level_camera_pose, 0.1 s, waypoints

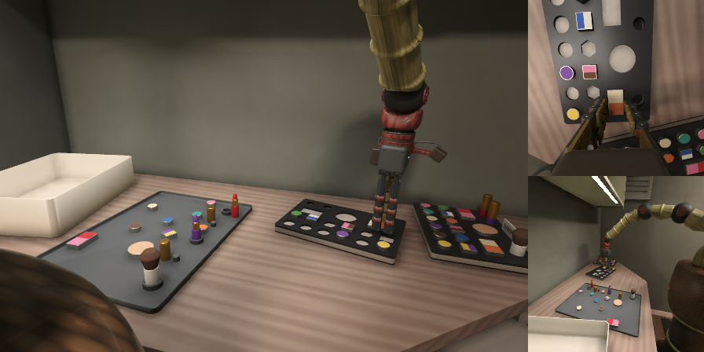R 283 308 645, 0 100 0, 50 0 87, 34. Base. Camera 350, 1 31 95, 100 -2 0
R571577411500600500550500587034 B500500500

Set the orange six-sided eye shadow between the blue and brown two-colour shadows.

R570577412500600500550500587034
